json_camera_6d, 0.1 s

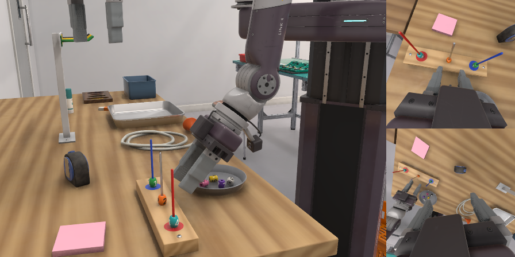R -190 -183 743, 2 96 28, -81 -15 57, 94. L -16 94 690, -60 80 3, -31 -27 91, 40. Camera 344, -1 -96 -28
{"right": {"position": [-0.190, -0.183, 0.743], "rotation": [-0.587, 0.233, -0.776, -0.810, -0.150, 0.567], "gripper": 0.094}, "left": {"position": [-0.016, 0.094, 0.690], "rotation": [-0.741, -0.534, -0.406, -0.308, -0.267, 0.913], "gripper": 0.040}}

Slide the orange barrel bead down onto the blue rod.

{"right": {"position": [-0.190, -0.183, 0.743], "rotation": [-0.587, 0.232, -0.776, -0.810, -0.151, 0.567], "gripper": 0.094}, "left": {"position": [-0.050, 0.112, 0.675], "rotation": [-0.742, -0.536, -0.402, -0.309, -0.259, 0.915], "gripper": 0.040}}
